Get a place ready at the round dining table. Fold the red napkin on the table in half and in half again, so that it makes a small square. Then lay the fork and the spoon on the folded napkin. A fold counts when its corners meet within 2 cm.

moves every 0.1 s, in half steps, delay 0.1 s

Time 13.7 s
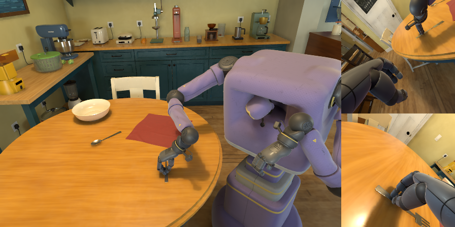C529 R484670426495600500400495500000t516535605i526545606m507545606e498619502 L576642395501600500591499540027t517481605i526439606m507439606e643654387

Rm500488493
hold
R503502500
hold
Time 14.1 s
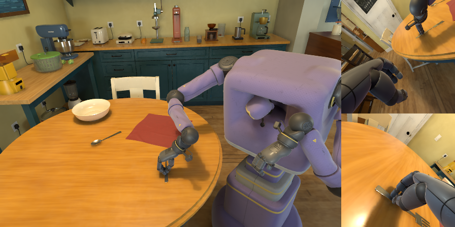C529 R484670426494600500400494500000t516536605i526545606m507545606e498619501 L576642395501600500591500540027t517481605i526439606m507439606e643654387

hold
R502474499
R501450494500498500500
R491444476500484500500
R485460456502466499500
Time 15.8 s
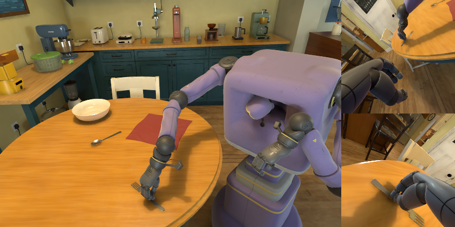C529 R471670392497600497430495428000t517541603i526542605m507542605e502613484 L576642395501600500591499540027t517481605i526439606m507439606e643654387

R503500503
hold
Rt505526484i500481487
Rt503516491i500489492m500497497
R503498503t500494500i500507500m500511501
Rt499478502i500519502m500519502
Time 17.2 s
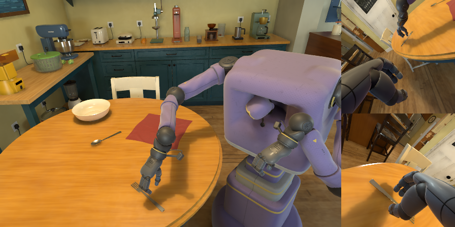C529 R474660401497600498434496425029t516518606i526563607m507563607e496609496 L576642395501600500591499540027t517481605i526439606m507439606e643654387

R530474612503482495500e473482612
R532478618503480495500e483482618
R535484621505480496500e494482619
R535490621503480497500e504480618
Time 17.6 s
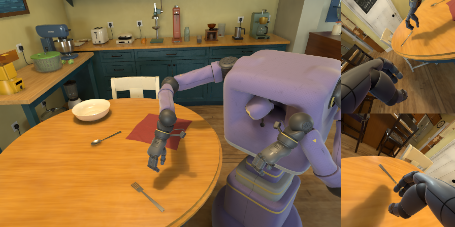C529 R480656426500600500445500416028t517519606i526562607m507562607e492605522 L576642395501600500591499540027t517481605i526439606m507439606e643654387

R533496620502480499500e514476618
R533500620500480500500
R535502619500480500500
R535508619502480499500
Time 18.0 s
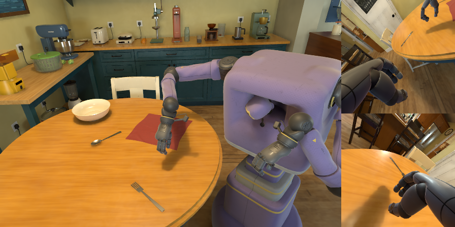C529 R487656452499600500458500409028t517519606i526562607m507562607e497599548 L576642395501600500591499540027t517481605i526439606m507439606e643654387

R534512617502480499500
R532514611502482499500
R530514600500484500500
R523510579499486498500
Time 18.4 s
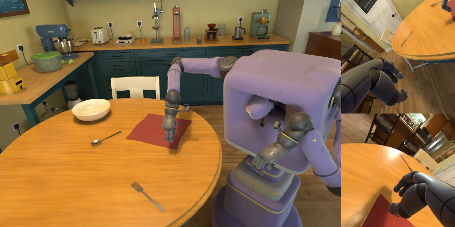C529 R493659476499600501471500404028t517519606i526562607m507562607e508591568 L576642395501600500591499540027t517481605i526439606m507439606e643654387

R517506559500490500500
R510502531
hold
hold
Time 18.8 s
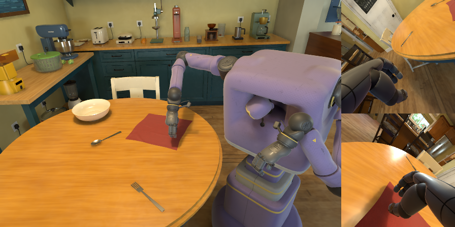C529 R495660484499600500475500403028t517519606i526562607m507562607e513587573 L576642395501600500591499540027t517481605i526439606m507439606e643654387

R502498499
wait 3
R503498497
hold
hold
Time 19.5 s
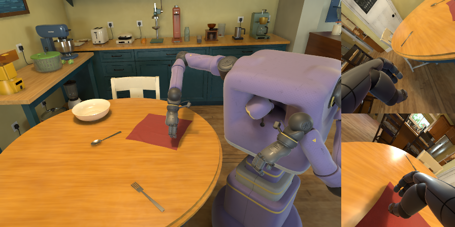C529 R495661483500600501475500403028t517519606i526562607m507562607e513587573 L576642395501600500591499540027t517481605i526439606m507439606e643654387

R503496500
hold
R501508502
R497528503499500498500
R497542503
R498542501
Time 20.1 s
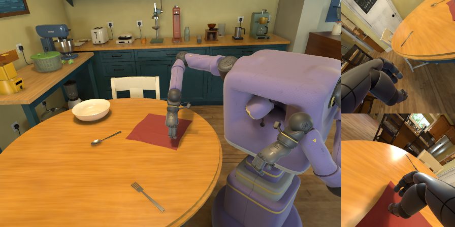C529 R494665484500600500475500403028t517519606i526562607m507562607e512589572 L576642395501600500591499540027t517481605i526439606m507439606e643654387

R501530502
R503516500
R503506500
R503504500
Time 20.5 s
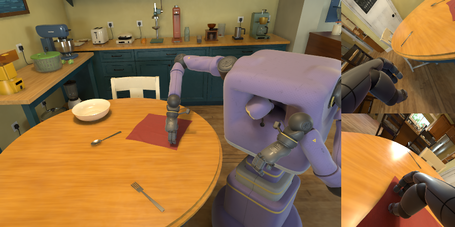C529 R494670484500600500476500403027t517519606i526562606m507562606e510591570 L576642395501600500591499540027t517481605i526439606m507439606e643654387

hold
hold
R503504497502500499500
R509502477502502499500
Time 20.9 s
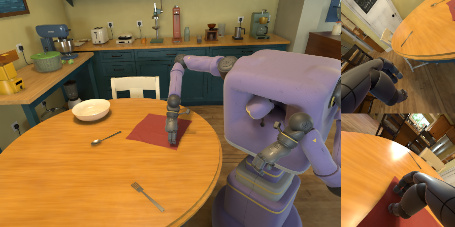C529 R494671483500600500475500403028t517518606i526561606m507561606e510591570 L576642395501600500591499540027t517481605i526439606m507439606e643654387

R516502453502506499500
R517502439500508500500
R518502436501508502500i500502501m500502501
R519500438503508500500
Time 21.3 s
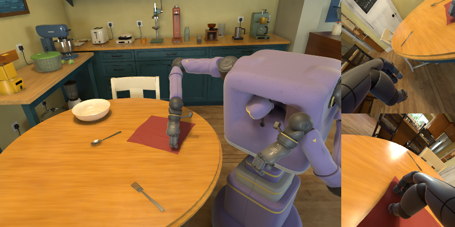C529 R497671472500600501471501404027t517518606i526561606m507561606e505597563 L576642395501600500591499540027t517481605i526439606m507439606e643654387

R521500437502508499500t500501499i500503501m500503501
R519502435500508500500
R518502436500508500500
R518502436500506500500
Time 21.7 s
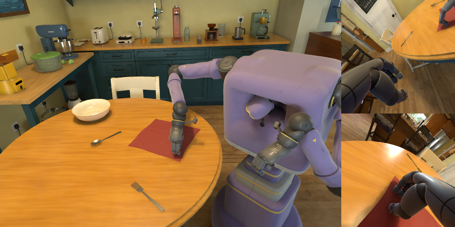C529 R500670459500600501465501406027t517519605i526561606m507561606e500604552 L576642395501600500591499540027t517481605i526439606m507439606e643654387

R518502436502506499500t500499501
R519502438502506499500
R519502438500506500500i500503500m500503500
R519504438501506502500
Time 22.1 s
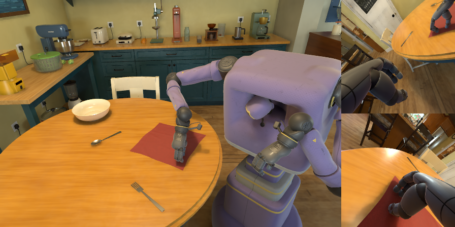C529 R503670445501600500461500408028t517518606i526562606m507562606e497611539 L576642395501600500591499540027t517481605i526439606m507439606e643654387

R518502436
R518502436502504499500
R516502438502506499500t501500500i500502501m500502501
R517502439
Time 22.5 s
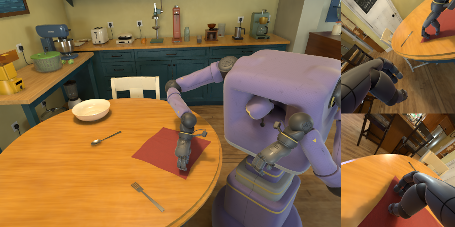C529 R507670432501600501458501409029t516518606i526562606m507562606e496617525 L576642395501600500591499540027t517481605i526439606m507439606e643654387

R519502438500504500500
R519502438500504500500
R517504439
R517504442502502499500
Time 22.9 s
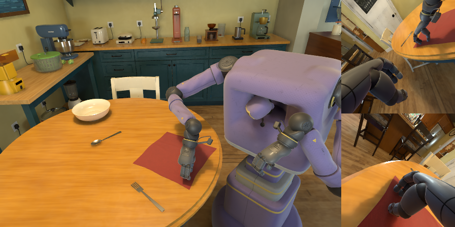C529 R510670418500600501456501410029t517518606i526563606m507563606e498620512 L576642395501600500591499540027t517481605i526439606m507439606e643654387

R516504450502504499500i500501501m500501501
R510504471
R505504491
hold
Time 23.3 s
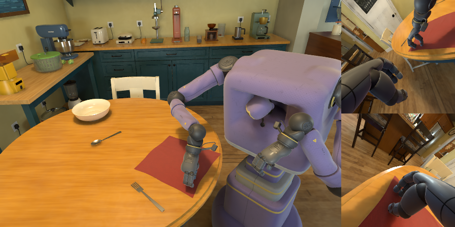C529 R512670411500600501454501411028t517518606i526561607m507561607e499622504 L576642395501600500591500540027t517481605i526439606m507439606e643654387

hold
R501476504 L483502517498494501500e486492493
R498450510 L461508532498486501500e467484485
R483440530 L444510546501480502500e448470475
R469452557500502500500i500499500m500499500 L435514556501478502500e432454465
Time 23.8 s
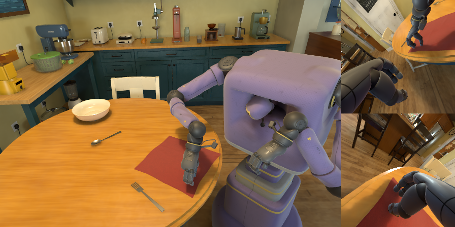C529 R511664412501600501455501411029t517518606i526563607m507563607e497618507 L571644399500600500588500547027t517481605i526438606m507438606e637651384

R453460582498504501500i500499499m500499499 L428516564500476500500e417436462
R444468595500506500500 L425518564500472500500e406428474
R440478601500506500500 L425518564501472502500e402428495
R440486603500506500500 L425518564501472502500e406438520
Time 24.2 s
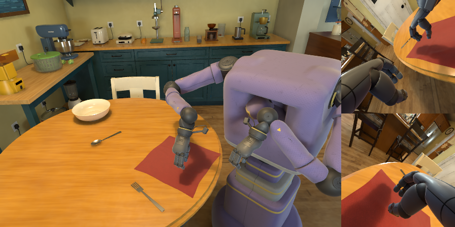C529 R500657430500600500452501413028t517518606i526562606m507562606e494611528 L554648412500600499578500563027t517481605i526438606m507438606e617636379

R441492605 L425516564501472502500e412452544
R440492603500504500500 L427516562501474502500e419460556
R442494597500506500500 L433516557500476500500e429460555
R447492587500506500500 L442512550500478500500e439458552
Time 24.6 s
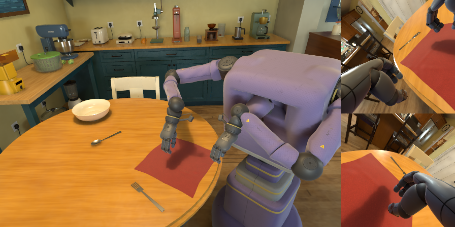C529 R486655452500600500448500414028t517518606i526562606m507562606e498602550 L538652426500600500564500577027t517481605i526438606m507438606e599626390

R459492570 L455508537501484502500e455462542
R472494551501502502500 L467506527501488502500e468470531
R486496527 L483504514e482482520
hold
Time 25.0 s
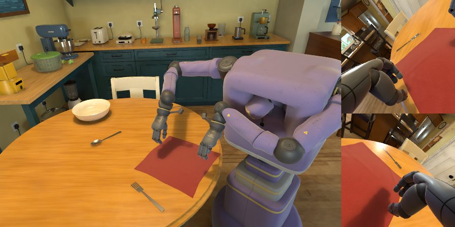C529 R478654466500600500446500416028t517518606i526562606m507562606e502596559 L528654433500600500554500584027t517481605i526438606m507438606e591620397

hold
hold
L503496500
R503496500
L504496499
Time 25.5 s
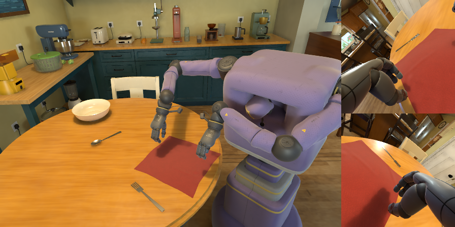C529 R478654466500600501446500416028t517518606i526562606m507562606e502596559 L528654433500600500555500584027t517481605i526438606m507438606e591620397

hold
hold
hold
R498510494 L496510495
R487532485500502500500 L487534485
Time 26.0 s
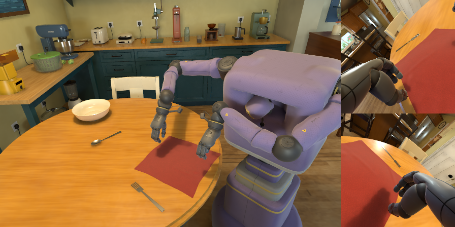C529 R477654466500600500446500416028t517518606i526562606m507562606e502597558 L528654433500600500555500584027t517481605i526438606m507438606e592620397

R481548477 L481554477500498500500
R478552474 L478560476
R485552479500500500500 L483556483
R494550489 L492550491
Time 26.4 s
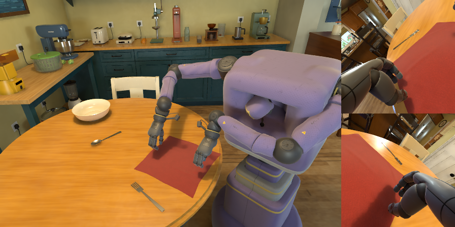C529 R473665461500600501446501416028t517518606i526562606m507562606e500603552 L523666429500600500554500584027t517481605i526438606m507438606e593624398

R500538497 L500538497
R501520502 L503522500
R503516503t500501500 L504516499
R503514503 L503512497t501502501
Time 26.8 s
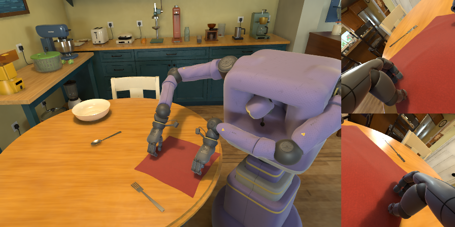C529 R472670460500600500446500416028t517518606i526562606m507562606e499605550 L523671428499600500554500584026t516480605i526438606m507438606e594626399

R503512503
Ri500501501m500501501
Rt499501500 Lt502502501m500499501
hold
Rt499502499
R504510505502500499500 L504508499500500500500
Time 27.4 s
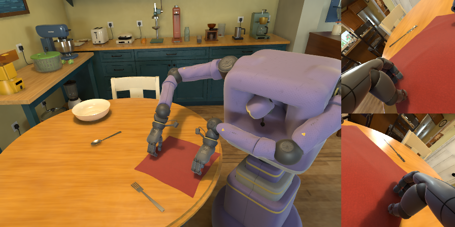C529 R472670460500600500446500416028t517517606i526561606m507561606e499605550 L522671428500600501554500584026t516481605i526439606m507439606e594626399

R504508505i500502501m500502501 L504506499502500499500
R504506505t500502500 L504504499t502503501m500498501
Rt500501500i500503501m500503501 L504504499502500499500
Rt500500501 Li500499500
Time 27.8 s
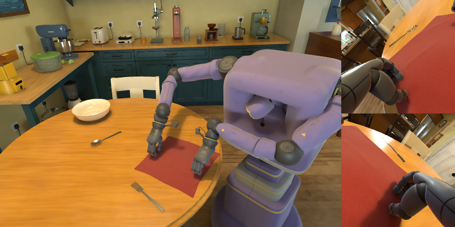C529 R472670460500600500446500416026t516519605i526561606m507561606e499605550 L522671428500600502554498584027t517481606i526439606m507439606e594626399

Rt500499500 Lt502502500
hold
Ri500503501m500503501 Lm500497501
hold
Lt500501500
hold
Rt500504501i500496501m500496501 Lt499495500i500504501m500504501
Ri500496500m500496500 L504506499499498498500i500504500
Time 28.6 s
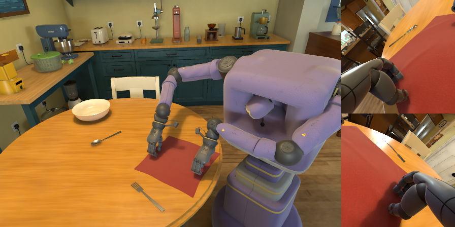C529 R472670460500600500446500416026t516519605i526561606m507561606e499605550 L522671428500600502554498584027t518482606i526439606m507439606e594626399

Rt500504500i500495500m500495500 Lt499495500i500505500m500505500
Rt500506500i500495500m500495500 L504506502500500500500t499495500i500505500m500505500
Ri500495500m500495500 Lt500495500i500505500m500505500
Ri500495500m500495500 Lt500495500i500505500m500505500
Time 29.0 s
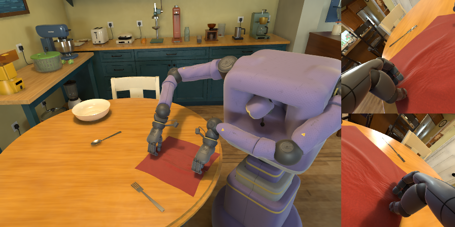C529 R472670460500600500446500416016t516523606i526555606m507555606e499605550 L522671428500600501554499584016t516477606i526445607m507445607e594626399

Rt500507499i500495500m500495500 Lt500494500i500505500m500505500
Rt500507499i500495500m500495500 L505506496t500493499i500505500m500505500
Rt500507499i500495500m500495500 Lt500492499i500505500m500505500
Rt500506500i500495500m500495500 Lt500492499i500505500m500505500
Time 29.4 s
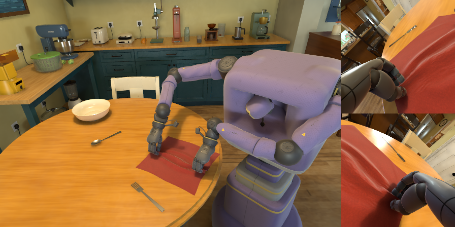C529 R472670460501600500446501416005t516528606i526549606m507549606e499605550 L522671428500600502554499584006t517473606i526451606m507451606e594626399

Rt500505500i500496500m500496500 Li500505500m500505500
Rt501506499i500496500m500496500 Lt500494500i500505500m500505500
Rt501507499i500495500m500495500 Lt500494500i500505500m500505500
R503506500t501507499 Lt500495500i500504500m500504500
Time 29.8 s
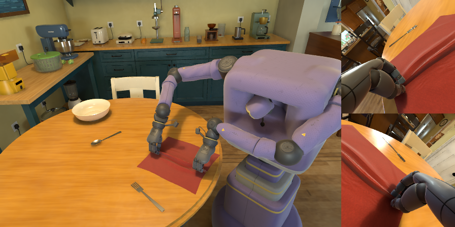C529 R472670460501600501446501416000t516530606i526544606m507544606e499605550 L522671428500600502554499584000t517469607i526456607m507456607e594626399

Rt500506500i500496500m500496500 Lt501484494i500510495m500506497
Rt502516494i500491495m500495497 Lt503470486i500518489m500511494
Rt504530486i500483489m500490494 Lt505461477i500524482m500515491
Rt506540477i500476482m500486491 Li500524483
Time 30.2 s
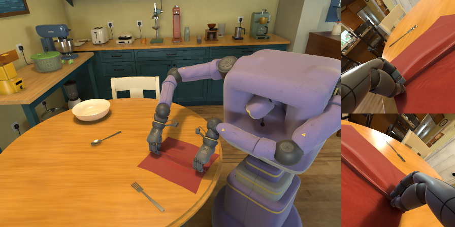C529 R472670460501600501446501416000t516532606i526542606m507542606e499605550 L523671428500600502554499584000t517468606i526458606m507458606e594626399

Rt506539478i500476483m500486492 Lt505462478m500514492
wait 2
R499480493 L500480490e494486489
R496452485 L496452480e485458476
R492426478 L494428474e482434468
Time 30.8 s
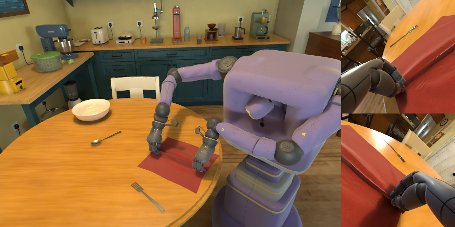C529 R472666458501600501446501416000t516532606i526542607m507542607e499604549 L521667426500600501554499584000t517468606i526458606m507458607e593622396

R494420477 L495422475e483432470
R491420474 L494422474e486432473
R487426469 L490426469e488428473
R483432457 L486434457e494430474
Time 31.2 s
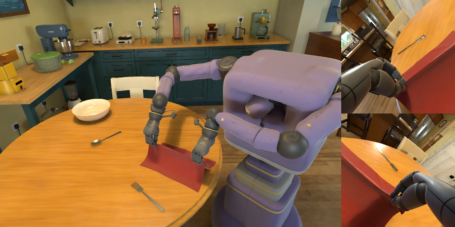C529 R469650452501600501446501416000t516532606i526542607m507542607e496601546 L519651420500600501554499584000t517468606i526458607m507458607e590607390

R481444448 L481446446e501448476
R476454439 L479454437
R475460435 L477460434
R475462435 L477462434499500498500e503460485
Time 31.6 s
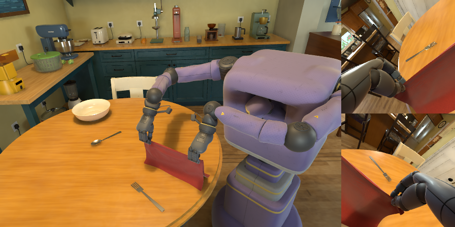C529 R464640440501600501446501416000t516532606i526542607m507542607e493601533 L514641408500600502554499584000t517468606i526458607m507458607e591598385

R477462437 L477462434e503456487
R481468446 L480466444e504470492
R484474459 L486476457
R492484478 L494486477
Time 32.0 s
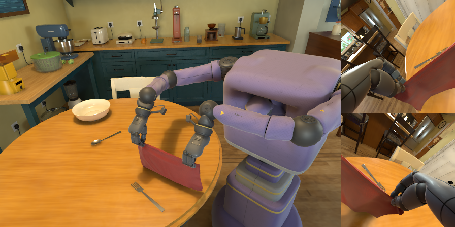C529 R459634428501600501445501416000t516532606i526542607m507542607e491599519 L509634396501600501554499584000t517468606i526458607m507458607e592591382

hold
hold
hold
hold
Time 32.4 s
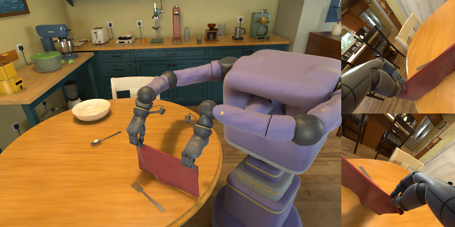C529 R459633427501600501445501416000t516532606i526542607m507542607e491599518 L509634395501600501554499584000t517468606i526458607m507458607e592591382

hold
hold
hold
hold
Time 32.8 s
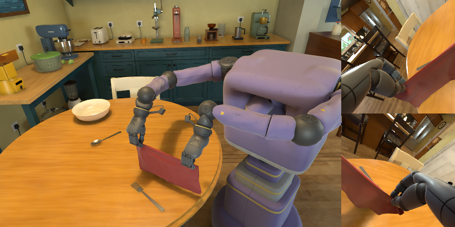C529 R459633427501600501445501416000t516532606i526542607m507542607e491599518 L509634395501600501554499584000t517468606i526458607m507458607e592591382

hold
hold
hold
hold
